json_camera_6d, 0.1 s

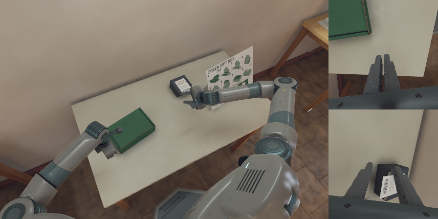R 125 -75 1241, -47 -5 88, -34 -91 -24, 48. L -272 227 995, -2 53 85, 63 67 -40, 5. Base. Camera 1149, 4 -52 -85
{"right": {"position": [0.125, -0.075, 1.241], "rotation": [-0.817, 0.408, -0.408, -0.337, -0.911, -0.235], "gripper": 0.048}, "left": {"position": [-0.272, 0.227, 0.995], "rotation": [0.779, -0.520, 0.350, 0.626, 0.668, -0.403], "gripper": 0.005}, "base": [0.000, 0.000, 0.000]}

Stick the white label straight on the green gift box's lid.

{"right": {"position": [0.184, -0.105, 1.254], "rotation": [-0.861, 0.410, -0.301, -0.263, -0.866, -0.426], "gripper": 0.044}, "left": {"position": [-0.310, 0.262, 0.961], "rotation": [0.779, -0.517, 0.354, 0.625, 0.679, -0.386], "gripper": 0.002}, "base": [0.000, 0.000, 0.000]}
